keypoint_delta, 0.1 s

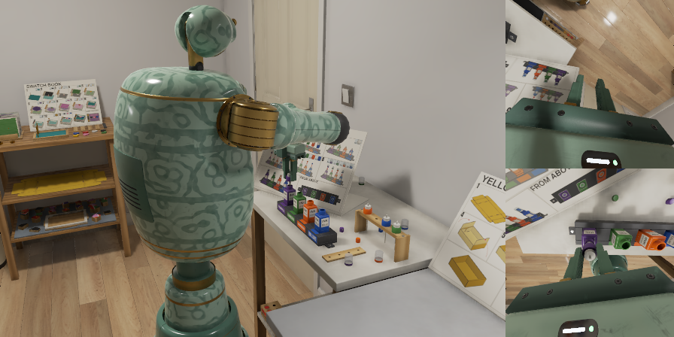R 112 559 1501, 1 100 -2, 59 -2 -80, 25. L -75 514 1732, 1 100 -1, -70 1 72, 24. Base. Camera 691, -1 33 94, 100 3 0

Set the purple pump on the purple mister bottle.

R501511501504500491493500507 L500500500 B500500500
